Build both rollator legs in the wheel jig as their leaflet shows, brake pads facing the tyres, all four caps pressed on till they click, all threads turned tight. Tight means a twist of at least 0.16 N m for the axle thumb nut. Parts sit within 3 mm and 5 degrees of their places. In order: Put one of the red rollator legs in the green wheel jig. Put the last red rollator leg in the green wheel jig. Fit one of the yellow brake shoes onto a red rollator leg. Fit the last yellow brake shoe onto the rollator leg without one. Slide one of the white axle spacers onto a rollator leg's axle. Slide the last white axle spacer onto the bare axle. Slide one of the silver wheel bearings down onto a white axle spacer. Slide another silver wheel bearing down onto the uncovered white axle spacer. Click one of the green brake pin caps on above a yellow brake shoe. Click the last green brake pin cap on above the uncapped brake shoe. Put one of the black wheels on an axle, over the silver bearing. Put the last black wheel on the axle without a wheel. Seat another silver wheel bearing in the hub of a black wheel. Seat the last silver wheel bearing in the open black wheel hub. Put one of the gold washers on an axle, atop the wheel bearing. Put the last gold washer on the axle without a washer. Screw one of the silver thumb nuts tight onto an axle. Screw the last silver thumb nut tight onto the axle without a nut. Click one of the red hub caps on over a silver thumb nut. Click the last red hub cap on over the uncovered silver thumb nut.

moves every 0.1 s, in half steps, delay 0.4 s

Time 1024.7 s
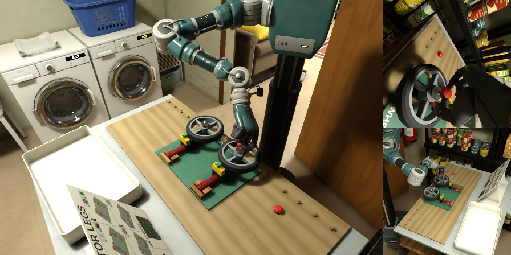C539 R533642401463591479548499412011t519528607i518563608m506545562r490543556l478542551e476575481

R502510501t498504498
R502510501
R502506501
hold
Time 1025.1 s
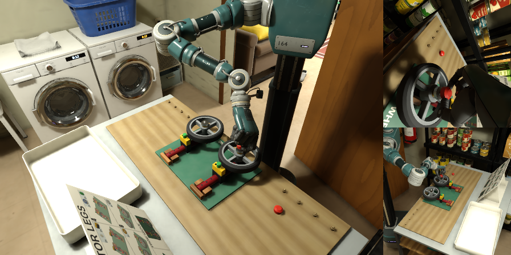C539 R533644401463591480548500412011t519528607i518563608m506545562r490543556l478542551e476576480

Rt501505497i502491496m500500501
Rt501507496i502490495
Rt501509496i502488494
R502504501t500510496i502487494
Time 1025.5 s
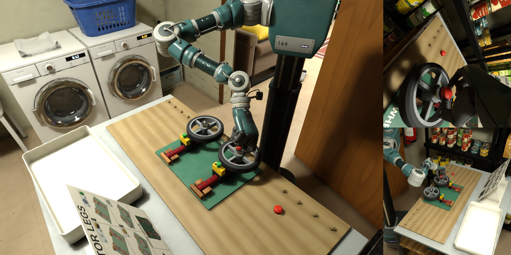C539 R533646401463591480548500412011t517528607i518563608m506545562r490543556l478542551e476577481

R502508501t501511495i503486493
R502510501
R502510501
hold
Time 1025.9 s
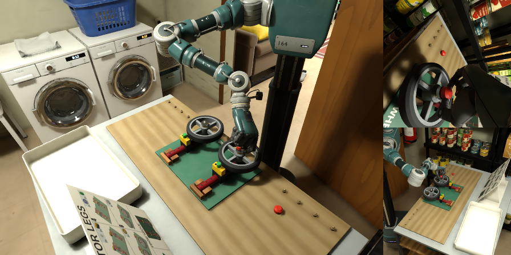C539 R533646401463591480548500412010t517529607i518563608m506545563r490543556l478542551e476577481

hold
R505508503
hold
Rt501507497i501490496
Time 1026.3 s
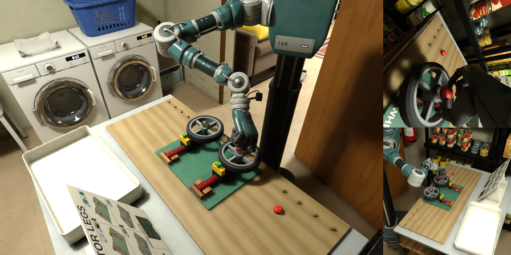C539 R532646401463591479548500412009t517530606i519563607m506545563r490543556l478542551e476578481

R505506503t500502499i500497499
R505504503t500499500i500501500
R505502503t500498500
R502498501t500497500i500501500
R502486501t500497500i500501500
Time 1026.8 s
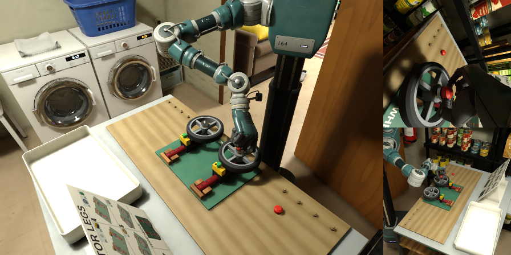C539 R532647400463591479548500412009t517530606i519563607m506545563r490543556l478542551e476578481

R506472498t499494500i499507500m500499502r500499502l500499501
R513456486499502498500t498489501i498513500m500499506r500498504l501498503
R522452467500506494500r500496505l501498506
R532464443501512487500t500495500i498506500m500500506r500498506l501498504
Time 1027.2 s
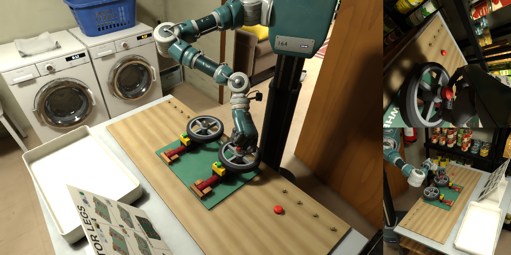C539 R533646401463591480548500412012t516528606i519565607m506545563r490543556l478542551e476578481

R540482428501518483500t501499500m500500506r500500504l500500502e528500432
R541496426501520483500r500501503l500500502e531508433
R539502431501518483500r500500502l500500502e533514441
R536508438501518483500r500500502e533520449
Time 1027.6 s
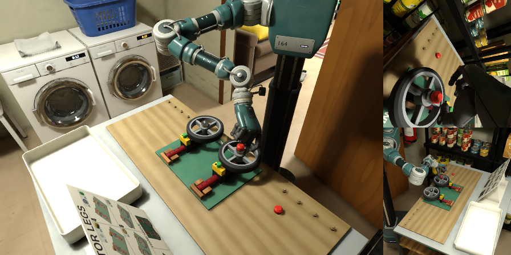C539 R535639397464591480546499411027t515518607i517576607m506544568r490541559l479540554e477574477

R534514443503520482500r500500502l500500502e534522453
R532518443503520482500e537524454
R532524443504520484500
R532530445504520484500m500500501
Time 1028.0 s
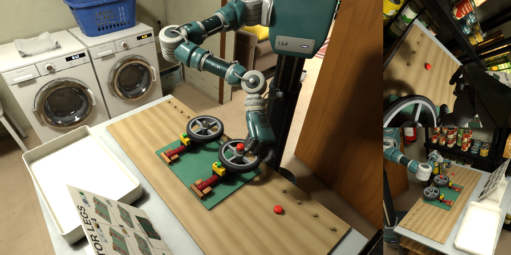C539 R543637382474596486534496406029t516517607i516577607m506544574r490541564l479539557e483576463

R531538448504520484500
R528550451504520484500
R525560456504518486500
R519568465505516488500e543538477
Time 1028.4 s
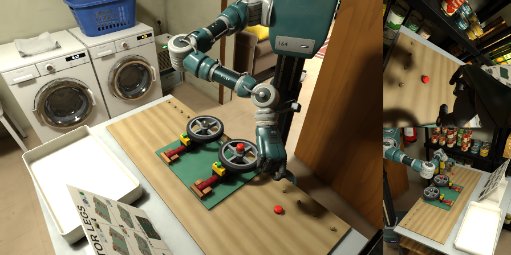C539 R550641370485599493519496402029t516517607i516577607m506544574r490541566l478539559e492581453

R512568478504512491500e535534486
R507556490501508496500
R504540499
R502520501
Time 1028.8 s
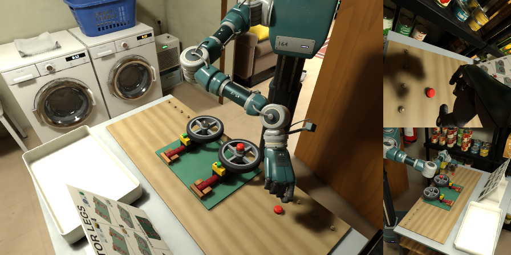C539 R556652359496600498504499400029t516517607i516577607m506544575r490541566l478539559e502589446

hold
hold
R502500501t500501500
R502510501t501506499i501495500
